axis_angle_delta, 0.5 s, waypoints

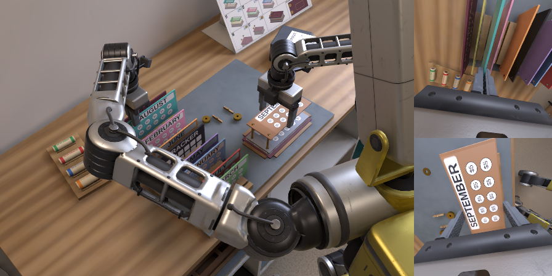R 465 -23 99, 0 0 -100, -90 -44 0, 85. L 539 357 163, 0 0 -100, -91 -42 0, 3. Base. Camera -220 398 956, 61 -19 -77, -35 -94 -5

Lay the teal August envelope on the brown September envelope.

right position: 0.1 0.0 -4.5; rotation: 0.57 -0.80 -0.16 0.1; gripper: 7.5
left position: 0.0 0.0 3.2; rotation: 0.07 0.97 0.24 0.2; gripper: 0.0
base: 0.0 0.0 0.0
